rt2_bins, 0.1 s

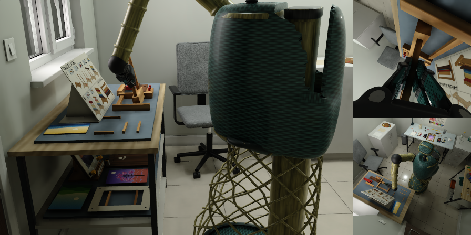R 685 -196 940, 24 -82 -52, 90 39 -20, 15. Base. Camera -242 1325 1347, 39 -86 -33, -92 -40 -2

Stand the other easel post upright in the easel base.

0 127 128 127 128 128 128 254 128 128 128
